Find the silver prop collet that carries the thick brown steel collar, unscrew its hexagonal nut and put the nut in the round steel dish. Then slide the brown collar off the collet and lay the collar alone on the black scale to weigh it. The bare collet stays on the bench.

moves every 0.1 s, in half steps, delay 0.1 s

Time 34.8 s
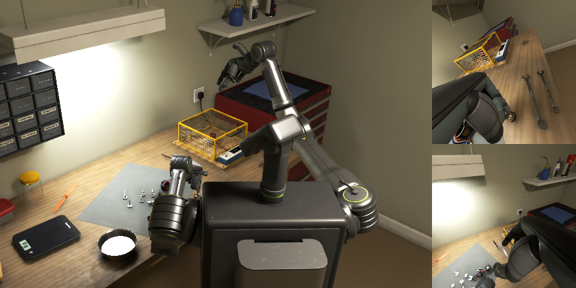C530 R512673661444582491489504599027t518524648i518586649m507552588r488548579l474547571e581691592 L491798650510599504476506403000t525448596i521444648m507448588r488452579l474454571e465782547

R481650526496472502500t500501500i499501500m500500501 L494482489523544486500
R481652521496474504500i498508501r500500501 L491478489525544485500i500499500
R484652518497474506500r500500501 L489472488528542484500
R485652513497476506500 L488468489529538483500
R486652509497478506500 L490474491522528488500i500502500
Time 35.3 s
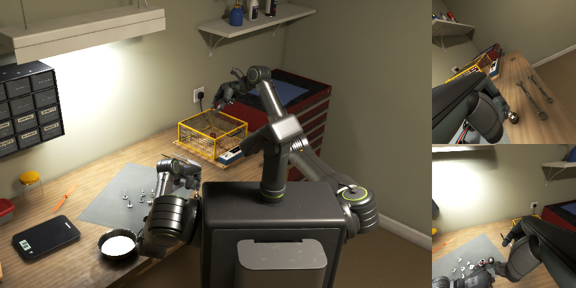C530 R508705666446581476469507595024t518527648i518584649m507552588r488548579l475546571e581706592 L490794649521597515448524418000t525448596i521443648m507448588r488452579l474454571e454782544

R487654505499480507500 L495484493514516491500
R489654501499482507500 L498492496i500501500
R491654498499484510500 Li500499500
R491654492499486510500
R489654488499486510500
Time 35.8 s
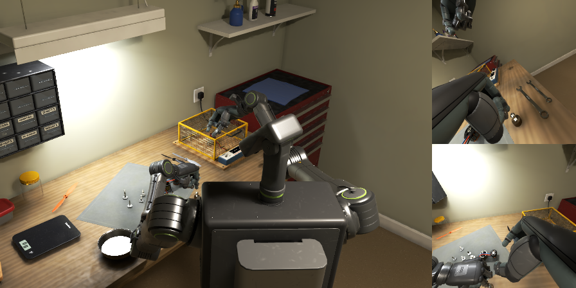C530 R505734667446578468456507590024t518527648i518585649m507552588r488548579l475546571e581720589 L489792648528594520442533426000t525448596i521445648m507448588r488452579l474454571e448782542

R491654483500488508500 Li500498501
R493652481500490508500 Lt500499500
R496652475502492510500
R497652470502492510500
R500652467502494510500
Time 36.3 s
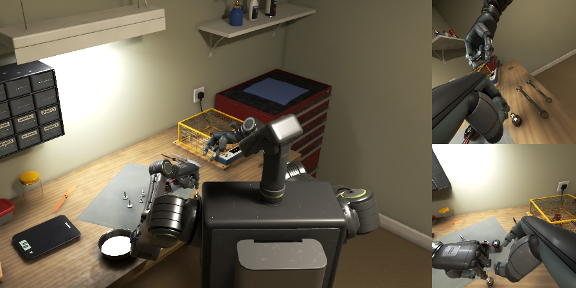C530 R503763664445575464449504586024t518527648i518585649m507552588r488548579l475546571e580733585 L489792648528594520442533425000t525447596i521444648m507448588r488452579l474454571e448782542

R501650463500494508500
R499650459
R501640457500498506500
R503604464502500504500
hold
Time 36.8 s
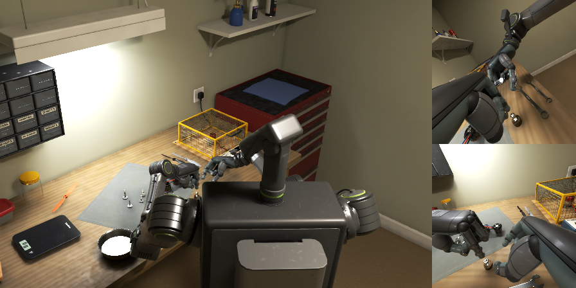C530 R502792658442572462446501584024t518527648i518585649m507552588r488548579l475546571e580745580 L489792648528594520442533425000t525447596i521444648m507448588r488452579l474454571e448782542

hold
R502504491
hold
hold
R486508482t500501500i500499500
